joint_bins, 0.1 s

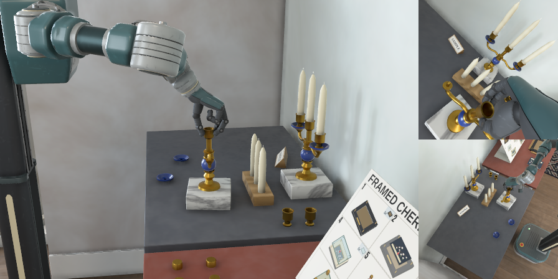R joints 89 40 -110 125 39 -70 90, 470 -37 223, -1 0 -100, 99 17 -1, 24, tips 13 26 124, 24 66 125, 6 64 125, -10 43 56, -22 42 51. Torso joints 826. Base. Camera 341 -1331 671, 9 93 -34, 99 -10 -1

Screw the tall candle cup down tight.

125 114 133 121 139 97 162 23 128 128 128 128 128 128 128 128 128 128 128 128 128 128 128 126 128 128 128
